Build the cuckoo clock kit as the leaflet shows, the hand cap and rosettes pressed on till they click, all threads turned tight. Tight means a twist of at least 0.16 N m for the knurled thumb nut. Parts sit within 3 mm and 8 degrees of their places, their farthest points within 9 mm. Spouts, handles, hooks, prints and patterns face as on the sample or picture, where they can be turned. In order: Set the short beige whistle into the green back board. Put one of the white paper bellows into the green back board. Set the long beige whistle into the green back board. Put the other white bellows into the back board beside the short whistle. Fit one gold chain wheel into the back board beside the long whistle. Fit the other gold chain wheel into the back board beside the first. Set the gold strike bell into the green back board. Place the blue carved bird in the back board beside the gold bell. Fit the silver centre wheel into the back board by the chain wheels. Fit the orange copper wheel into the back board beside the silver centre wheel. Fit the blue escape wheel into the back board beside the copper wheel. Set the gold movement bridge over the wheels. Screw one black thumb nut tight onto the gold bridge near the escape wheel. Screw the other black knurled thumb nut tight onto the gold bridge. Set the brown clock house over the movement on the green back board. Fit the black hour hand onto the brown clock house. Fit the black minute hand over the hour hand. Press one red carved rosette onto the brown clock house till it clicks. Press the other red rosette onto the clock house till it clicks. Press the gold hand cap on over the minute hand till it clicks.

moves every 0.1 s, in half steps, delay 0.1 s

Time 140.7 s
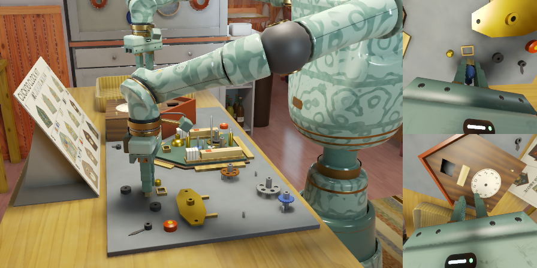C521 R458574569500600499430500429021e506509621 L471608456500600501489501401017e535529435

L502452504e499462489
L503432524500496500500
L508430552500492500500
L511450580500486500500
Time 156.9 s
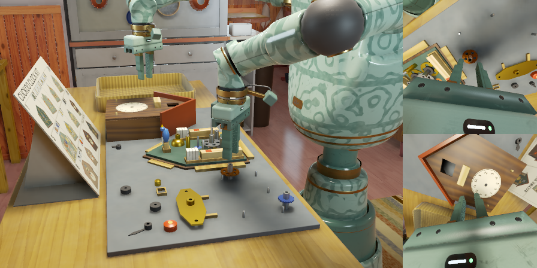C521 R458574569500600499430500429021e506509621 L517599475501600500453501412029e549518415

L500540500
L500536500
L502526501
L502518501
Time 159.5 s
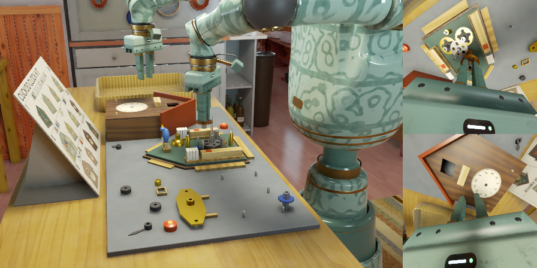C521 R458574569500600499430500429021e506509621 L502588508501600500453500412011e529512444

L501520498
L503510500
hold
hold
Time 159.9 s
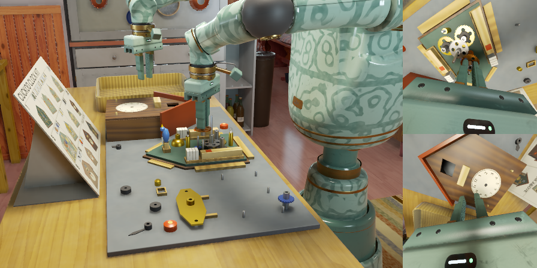C521 R458574569500600499430500429021e506509621 L502592508501600500453501412011e529515445

L501502498
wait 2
L501508498
L501514496500498500500
L501518496
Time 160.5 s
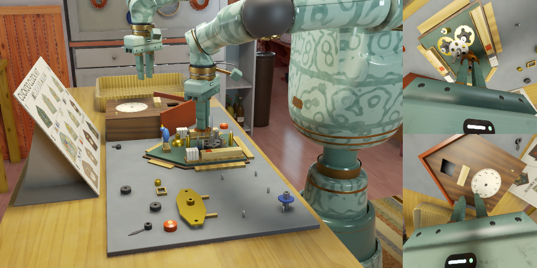C521 R458574569500600499430500429021e506509621 L502593508501600500453501412011e529516444

L501520498
L502524501
L502528501
L501534498
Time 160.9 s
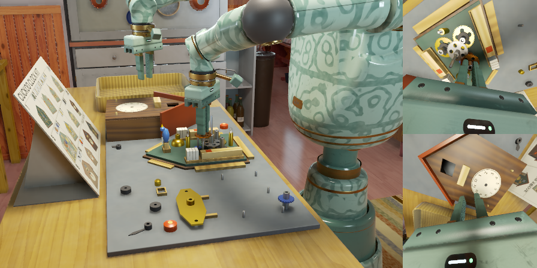C521 R458574569500600499430500429021e506509621 L502598507501600500454501411011e529519445

L501534498
L501528498
L501520498
L501510498
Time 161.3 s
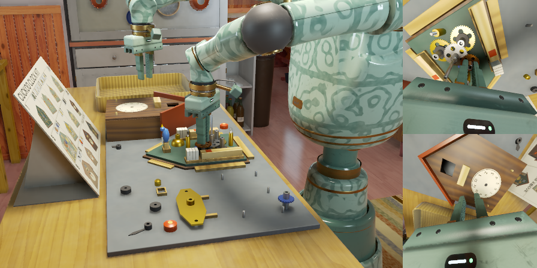C521 R458574569500600499430500429021e506509621 L502604507501600501454501411011e529523445

hold
hold
L501508498500500500511
hold
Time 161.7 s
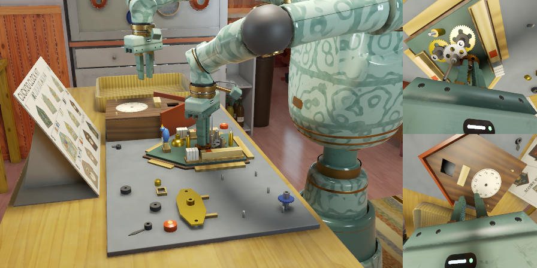C521 R458574569500600499430500429021e506509621 L502604507501600501454501411020e529523445

hold
hold
L502498501
L502478501
L500452500
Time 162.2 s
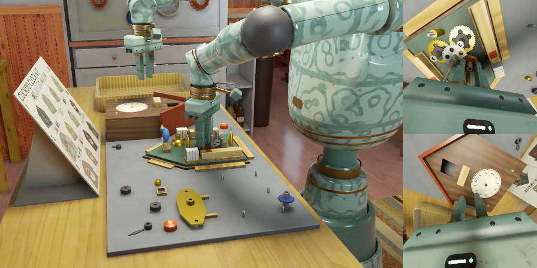C521 R458574569500600499430500429021e506509621 L502604507501600501454501411022e529522445

L500422500
L503402500
L508396491
L517400477
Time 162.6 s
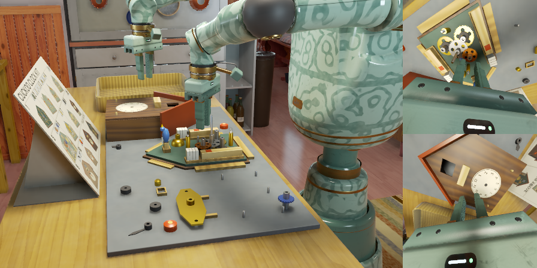C521 R458574569500600499430500429021e506509621 L502587507500600501454501411022e530509442

L533426449
L548460425500500497503
L555492410
L557514404
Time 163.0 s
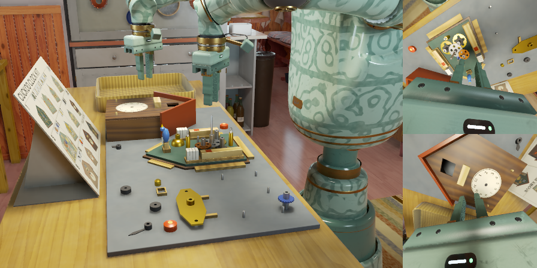C521 R458574569500600499430500429021e506509621 L508573498500600501454501411025e536502432

L559524406
L559526406
L559526406
L560526404497500500504
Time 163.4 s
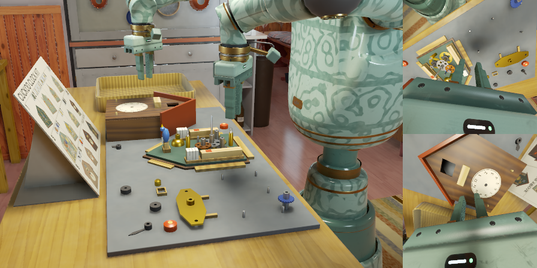C521 R458574569500600499430500429021e506509621 L522577476501600501454501411025e555505410

L560528404
L562528406
L561526407
L558530407
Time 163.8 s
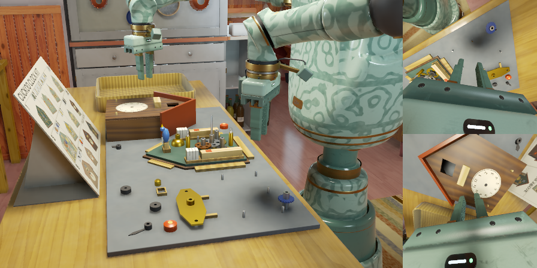C521 R458574569500600499430500429021e506509621 L534582456500600501454501411029e579510397

L548548422
L538564443
L520558470
L508544488498500499500
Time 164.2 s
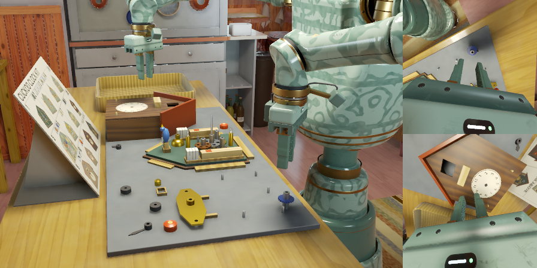C521 R458573569500600499430500429021e506509621 L543592441500600501454501411029e594515394

L501530498
L500522500
L500512500
hold
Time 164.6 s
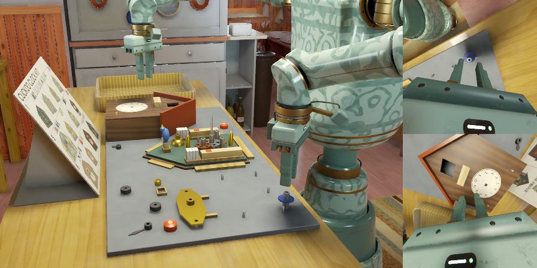C521 R458574569500600499430500429021e506509621 L543597441501600500454501411029e592517394

hold
L500502500
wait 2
L500516503
L499532504
